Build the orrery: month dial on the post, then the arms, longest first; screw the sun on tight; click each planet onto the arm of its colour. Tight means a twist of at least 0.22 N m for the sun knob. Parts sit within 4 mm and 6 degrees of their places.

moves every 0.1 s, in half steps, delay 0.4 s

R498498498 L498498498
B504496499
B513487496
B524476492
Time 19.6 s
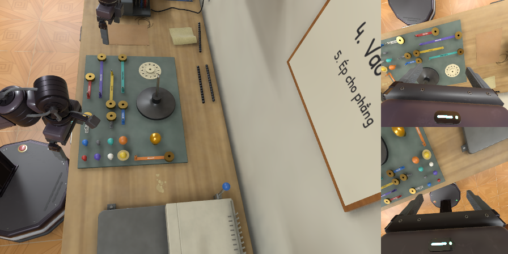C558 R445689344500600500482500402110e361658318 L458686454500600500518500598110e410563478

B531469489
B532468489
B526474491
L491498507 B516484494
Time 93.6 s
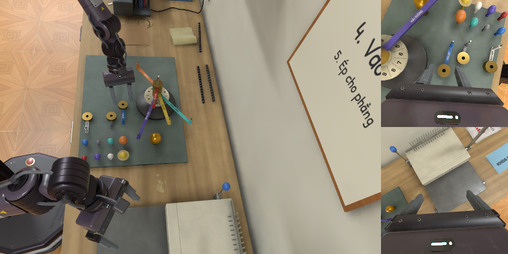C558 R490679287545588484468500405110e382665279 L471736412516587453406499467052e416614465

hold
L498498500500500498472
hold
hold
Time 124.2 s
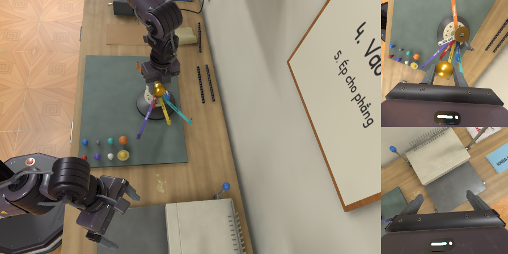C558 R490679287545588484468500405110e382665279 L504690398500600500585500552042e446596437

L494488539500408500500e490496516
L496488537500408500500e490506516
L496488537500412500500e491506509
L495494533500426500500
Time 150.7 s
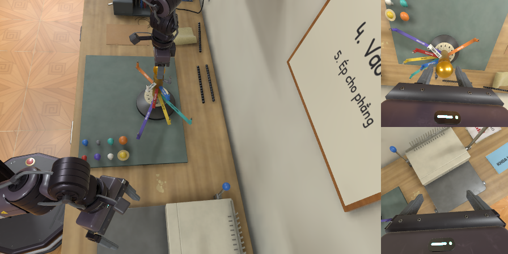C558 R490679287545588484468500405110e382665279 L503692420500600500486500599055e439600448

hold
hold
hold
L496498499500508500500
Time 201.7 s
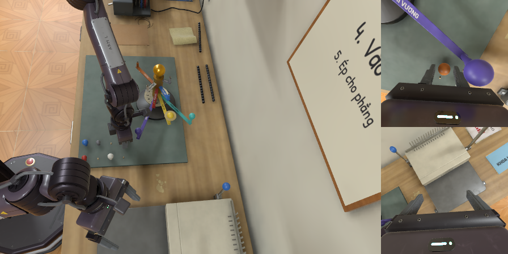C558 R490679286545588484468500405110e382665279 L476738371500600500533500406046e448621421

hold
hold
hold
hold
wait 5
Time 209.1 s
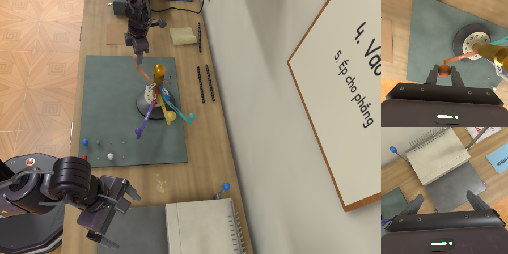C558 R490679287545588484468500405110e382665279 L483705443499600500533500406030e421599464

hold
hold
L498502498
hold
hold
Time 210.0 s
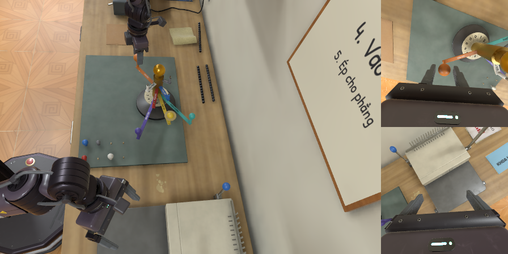C558 R490679287545588484468500405110e382665279 L483704443500600500533500406044e421599465

L498472498
L495448493
L485448468
L471464442500500500497
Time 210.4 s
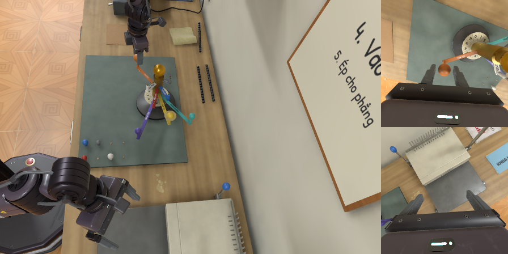C558 R490679287545588484468500405110e382665279 L483704443500600500533500406044e421599465

L465492420
L462520413e530502483
L462532411e537502478
L462532411500500500494
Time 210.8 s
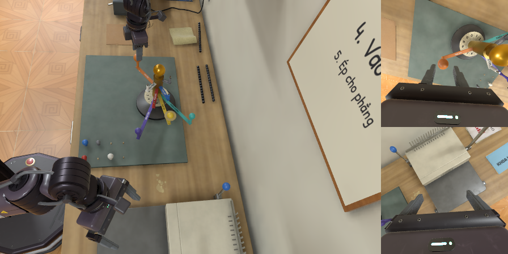C558 R490679287545588484468500405110e382665279 L481696440500600500533500406044e418597466

L460530411
L458530411
L460530411
L460530411500500500497
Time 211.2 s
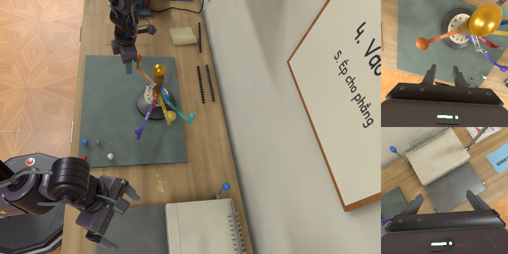C558 R490679286545588484468500405110e382665279 L474698422500600500533500406041e422597464

L462530411
L460532411e549524440
L460532413e547524436
L460530411500500500497e544528430
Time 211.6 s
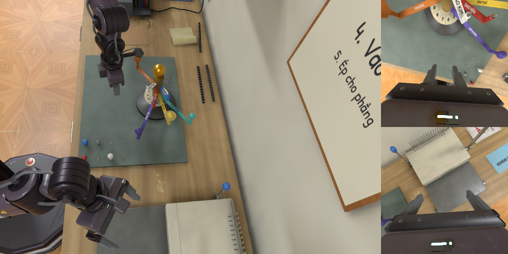C558 R490679287545588484468500405110e382665279 L465705402500600500533500406038e431600457

L462530411e539534425
L462530413e532536422
L462532415e526536421
L463532419e519538424
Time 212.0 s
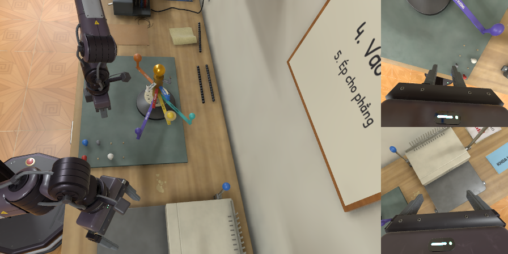C558 R490679287545588484468500405110e382665279 L457713383500600500533500406035e441606444

L470534436e510536436
L479536455498500498497e504528451
L488530476
L492520489
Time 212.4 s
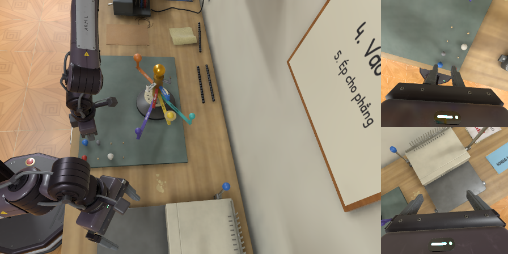C558 R490679286545588484468500405110e382665279 L449720363500600501534501406032e448614427

L496510499500500500497
L498502500500500500497
hold
hold
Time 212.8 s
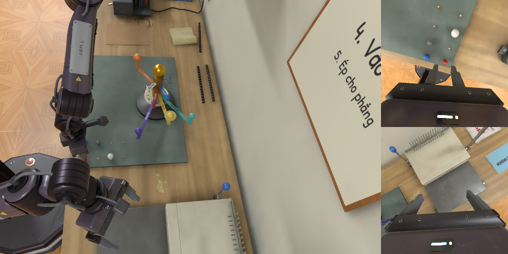C558 R490679286545588484468500405110e382665279 L444728352500600500534500406032e450620416

hold
hold
hold
hold
hold
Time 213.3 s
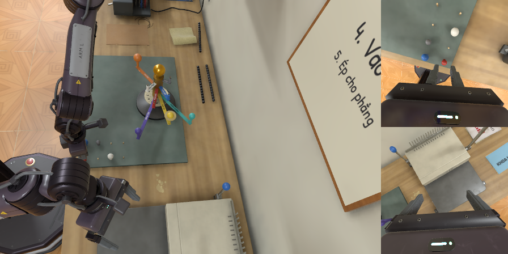C558 R490679286545588484468500405110e382665279 L444729352500600500534500406029e449621415

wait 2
L498520500
L496542503
L496546503
L498540500
L498530500
L498520500
hold
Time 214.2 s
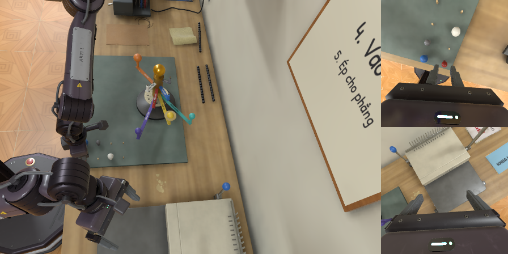C558 R490679286545588484468500405110e382665279 L444734352500600500534500406029e449624414

hold
L498498500500500500471
hold
hold
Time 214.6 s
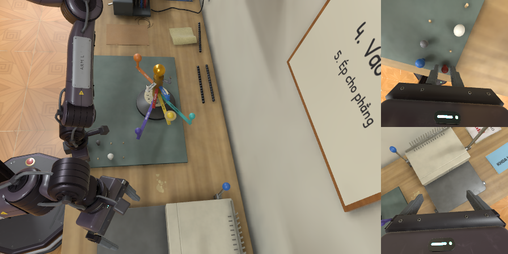C558 R490679286545588484468500405110e382665279 L444741352500600500533500406029e447627412

hold
hold
hold
hold
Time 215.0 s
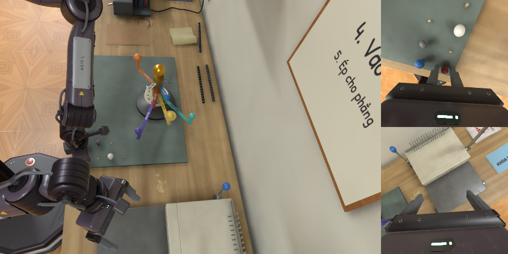C558 R490679286545588484468500405110e382665279 L444741352500600500534500406019e447627412

hold
L498494500
L498486500
L500476500
L500464500
L507446507
L519430517
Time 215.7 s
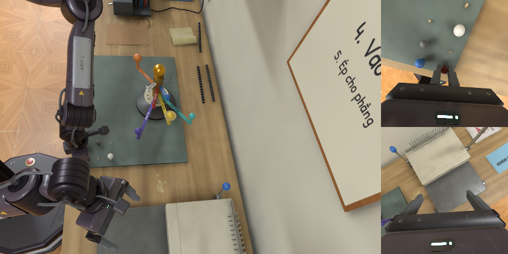C558 R490679286545588484468500405110e382665279 L444741352500600500533500406016e447627412

L541432532
L558444548e504450540
L569450552
L571452554
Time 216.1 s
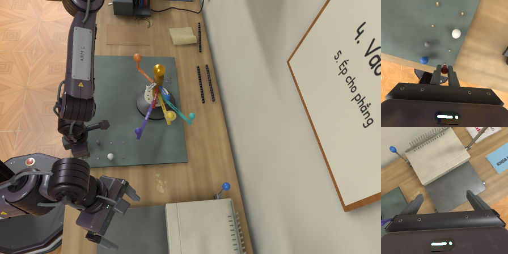C558 R490679286545588484468500405110e382665279 L446731353500600500534500406016e449623415

L571452556
L569452556
L569454554
L569454554
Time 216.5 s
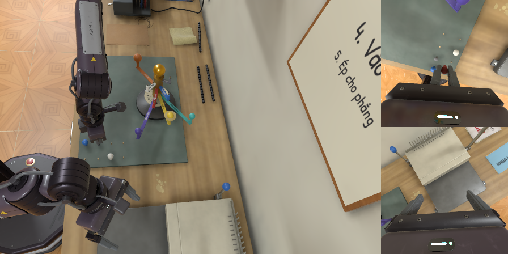C558 R490679286545588484468500405110e382665279 L459719363500600500533500406016e449612425

L571452554
L571452554
L567454552
L565458551
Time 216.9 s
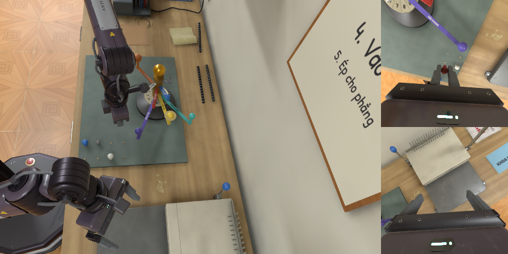C558 R490679287545588484468500405110e382665279 L475708376500600500533500406016e447605434

L557466542
L546478533e510486484
L530494524
L516504514
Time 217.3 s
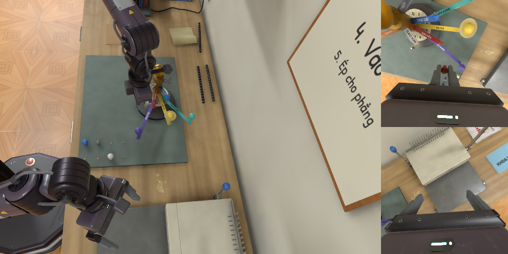C558 R490679287545588484468500405110e382665279 L491698388500600500533500406016e446599438

L505506505
hold
hold
hold
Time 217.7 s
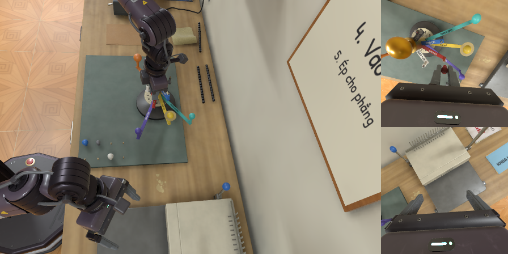C558 R490679287545588484468500405110e382665279 L501695395500600500533500406016e446597437

hold
hold
hold
L495498497
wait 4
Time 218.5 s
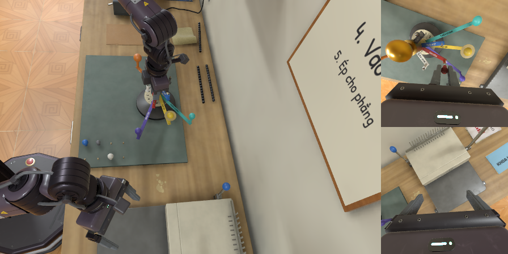C558 R490679287545588484468500405110e382665279 L501696395500600500534500406016e447597436

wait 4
L496508501
L496518501
L496518499
L498512498
L498508498
L496506499
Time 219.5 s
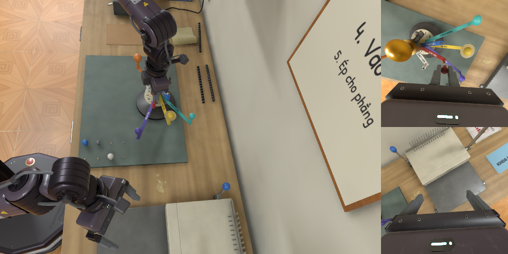C558 R490679287545588484468500405110e382665279 L501697395500600500534500406016e447597436

L496506499
L496504499
L498502498
hold
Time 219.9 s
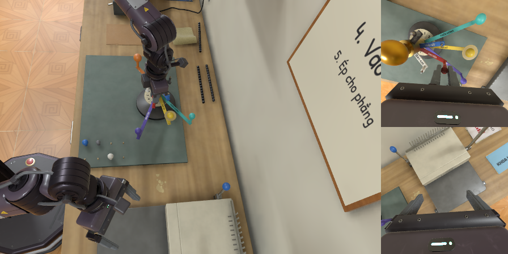C558 R490679287545588484468500405110e382665279 L501700395500600500534500406016e447599435

hold
hold
L496504499
L496510499
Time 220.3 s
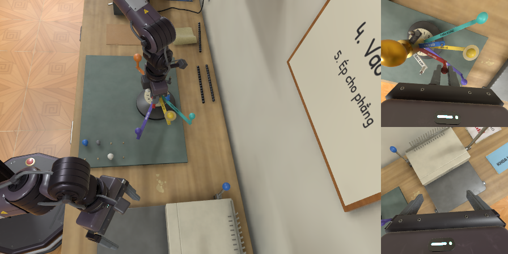C558 R490679287545588484468500405110e382665279 L501702395500600500533500406016e447600435

L498512498
L498514498
L498516498
L498518498
hold
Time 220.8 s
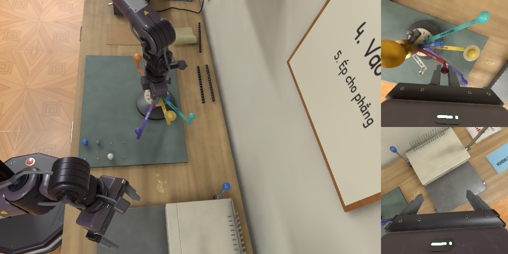C558 R490679287545588484468500405110e382665279 L501703395500600500534500406016e447600435

hold
hold
L496508501
L496500501
